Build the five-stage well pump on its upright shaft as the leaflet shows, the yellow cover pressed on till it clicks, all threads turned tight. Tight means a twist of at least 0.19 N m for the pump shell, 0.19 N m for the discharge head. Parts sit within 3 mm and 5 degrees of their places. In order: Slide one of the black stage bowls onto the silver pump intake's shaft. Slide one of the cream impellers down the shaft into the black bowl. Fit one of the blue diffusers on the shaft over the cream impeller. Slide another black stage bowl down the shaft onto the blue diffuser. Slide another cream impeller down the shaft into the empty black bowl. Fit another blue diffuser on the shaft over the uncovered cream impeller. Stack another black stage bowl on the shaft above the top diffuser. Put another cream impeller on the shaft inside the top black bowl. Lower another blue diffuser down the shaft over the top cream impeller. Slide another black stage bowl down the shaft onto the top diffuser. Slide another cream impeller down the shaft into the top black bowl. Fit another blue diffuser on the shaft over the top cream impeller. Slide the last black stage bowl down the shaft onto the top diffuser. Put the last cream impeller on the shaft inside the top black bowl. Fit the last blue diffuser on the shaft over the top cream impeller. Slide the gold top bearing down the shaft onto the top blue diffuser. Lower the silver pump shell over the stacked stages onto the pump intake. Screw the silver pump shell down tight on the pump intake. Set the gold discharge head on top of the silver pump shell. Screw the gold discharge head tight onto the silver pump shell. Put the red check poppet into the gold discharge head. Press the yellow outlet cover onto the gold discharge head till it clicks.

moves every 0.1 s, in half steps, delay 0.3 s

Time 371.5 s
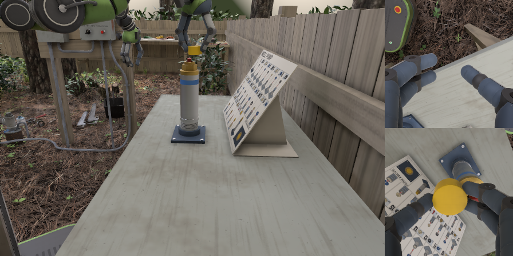C522 R502518452500600498415501553032t500475645i512524647m488524646e423495417 L433545557500600500557500582029t500524645i512477647m488477646e349497498

hold
hold
hold
R493502484500500503500t500524491i500477492m500479493
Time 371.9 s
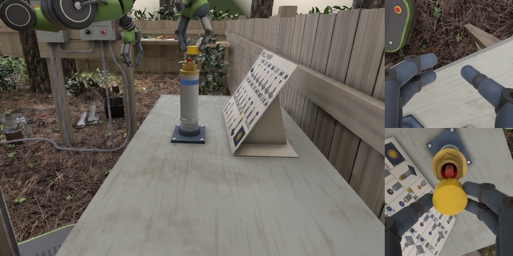C522 R501519468500600498413501549032t500475645i512524647m488524646e426493422 L433545558500600500557500582029t500524645i512477647m488477646e349497498

R485504470t500536482i500468486m500470487
R483506463501500506500t500538480i500466485m500468486
R484504466
R489506478i500466484
